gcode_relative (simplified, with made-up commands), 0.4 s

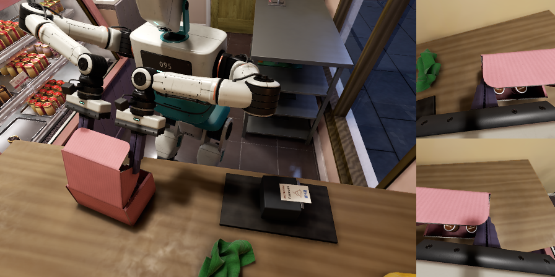R 507 -97 179, 55 0 -83, -3 -100 -2, 2. L 502 88 179, 55 4 -83, 10 -100 2, 2. Base. Camera 811 452 767, -63 -27 -73, -40 91 1

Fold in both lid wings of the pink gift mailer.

T1 G91 G1 X-16.1 Y-0.6 Z-25.8 A0.7 B-14.8 C-0.1 S0.1
T2 G91 G1 X-15.6 Y0.2 Z-25.5 A0.6 B-14.5 C0.2 S0.0
